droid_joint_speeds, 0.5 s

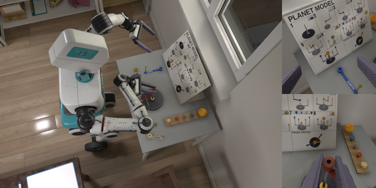R joints 82 11 -94 126 31 -115 -71, 455 -26 195, 80 -10 -59, -12 -99 0, 26. L joints 154 -15 145 133 -76 -56 55, 481 282 266, 69 -27 -68, -33 -94 4, 128. Torso joints 287. Base. Camera 256 -583 1646, 7 35 -93, 99 -14 3

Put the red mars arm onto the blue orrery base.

[0.08, -0.01, -0.18, -0.02, 0.03, 0.10, 0.16, 1.00, 0.01, 0.00, 0.00, 0.00, -0.01, 0.00, 0.01, 0.00, -0.002, 0.000, 0.000, 0.000]
